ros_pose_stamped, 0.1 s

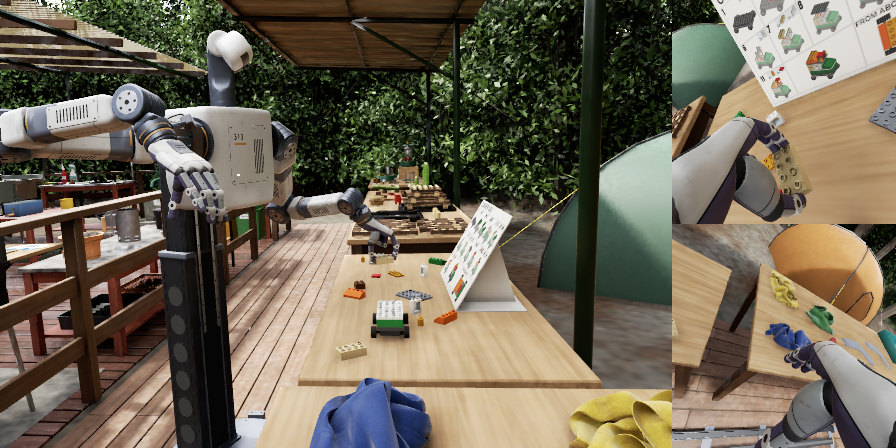R 359 -450 356, 0 0 -100, 100 0 0, 96, tips 15 -12 123, 21 106 124, 4 106 125, -13 107 122, -28 104 102. L 327 436 91, 0 0 -100, -69 -72 0, 58, tips 16 -11 124, 23 -84 125, 6 -84 125, -10 -43 56, -22 -42 51. Base. Camera 1022 -1123 468, -48 86 -15, 87 48 -4
right_pose: {position: {x: 0.3591, y: -0.4504, z: 0.3564}, orientation: {x: 0.707, y: 0.707, z: -0.001, w: 0.000}}
right_gripper: {position: 0.0960}
right_thumb: {thumb_x: 0.0150, thumb_y: -0.0120, thumb_z: 0.1231}
right_index: {index_x: 0.0211, index_y: 0.1057, index_z: 0.1242}
right_middle: {middle_x: 0.0040, middle_y: 0.1063, middle_z: 0.1253}
right_ring: {ring_x: -0.0125, ring_y: 0.1067, ring_z: 0.1216}
right_little: {little_x: -0.0281, little_y: 0.1044, little_z: 0.1022}
left_pose: {position: {x: 0.3272, y: 0.4358, z: 0.0909}, orientation: {x: -0.927, y: 0.375, z: 0.001, w: 0.002}}
left_gripper: {position: 0.0583}
left_thumb: {thumb_x: 0.0157, thumb_y: -0.0107, thumb_z: 0.1243}
left_index: {index_x: 0.0233, index_y: -0.0839, index_z: 0.1254}
left_middle: {middle_x: 0.0062, middle_y: -0.0840, middle_z: 0.1253}
left_ring: {ring_x: -0.0098, ring_y: -0.0426, ring_z: 0.0560}
left_little: {little_x: -0.0220, little_y: -0.0418, little_z: 0.0506}
base: {forward: 0.0000, left: 0.0000, turn_left: 0.000}

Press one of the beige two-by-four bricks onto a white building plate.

right_pose: {position: {x: 0.3590, y: -0.4504, z: 0.3563}, orientation: {x: 0.707, y: 0.707, z: 0.000, w: 0.000}}
left_pose: {position: {x: 0.3589, y: 0.3699, z: 0.0939}, orientation: {x: -0.912, y: 0.410, z: 0.000, w: -0.004}}
left_gripper: {position: 0.0433}
left_thumb: {thumb_x: 0.0171, thumb_y: -0.0316, thumb_z: 0.1214}
left_index: {index_x: 0.0224, index_y: -0.0733, index_z: 0.1246}
left_middle: {middle_x: 0.0061, middle_y: -0.0733, middle_z: 0.1235}
left_ring: {ring_x: -0.0099, ring_y: -0.0428, ring_z: 0.0559}
left_little: {little_x: -0.0213, little_y: -0.0410, little_z: 0.0513}
